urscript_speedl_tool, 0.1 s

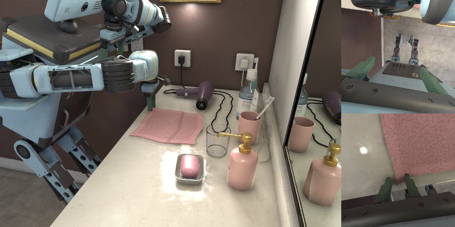R -91 507 1039, 1 100 0, -25 0 -97, 33. L -241 276 1022, -16 98 11, -36 5 -93, 110. Camera 522, 0 46 89, 100 1 0

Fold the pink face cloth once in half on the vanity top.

speedl(in_tool([0.000, 0.000, 0.000, 0.00, 0.00, 0.00]), a=5) # right
rq_move(179) # right
speedl(in_tool([0.000, 0.000, 0.000, 0.00, 0.00, 0.00]), a=5) # left
rq_move(0) # left
